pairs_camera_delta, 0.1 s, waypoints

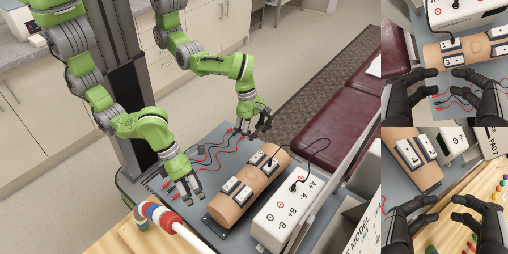R 18 203 742, 47 84 26, 12 24 -96, 22, tips 19 -19 131, 18 19 131, -18 19 131, -18 -19 131. L 228 23 881, 32 79 52, -84 49 -24, 21, tips 19 19 131, 18 -19 130, -18 -18 130, -18 18 130. Base. Camera 1566, -7 -71 -70

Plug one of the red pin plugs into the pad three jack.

R: position x=+1 y=+1 z=+0 grip=-1 thumb thumb_x=-1 thumb_y=+1 thumb_z=+0 index index_x=+0 index_y=+0 index_z=+0 middle middle_x=+0 middle_y=+0 middle_z=+0 ring ring_x=+0 ring_y=+0 ring_z=+0 | L: position x=+5 y=-61 z=+24 rotation rx=+8.3 ry=+19.8 rz=+8.1 grip=+1 thumb thumb_x=+0 thumb_y=+0 thumb_z=+0 index index_x=+0 index_y=-1 index_z=+0 middle middle_x=+0 middle_y=-1 middle_z=+0 ring ring_x=+0 ring_y=+1 ring_z=+0 | base forward=+0 left=+0 turn_left=+0.0
